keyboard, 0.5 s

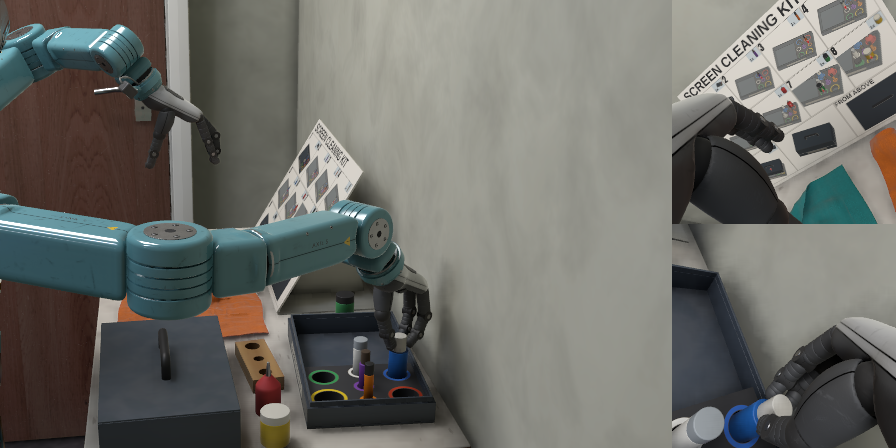R 107 583 1190, 0 100 0, 73 0 68, 13, tips 15 33 124, 22 60 125, 4 60 125. L -263 435 1587, 0 100 0, -92 0 -40, 96, tips 15 12 123, 21 -106 124, 4 -106 125. Base. Camera 665, 1 33 95, 100 -3 0

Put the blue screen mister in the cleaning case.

R> f8 x13
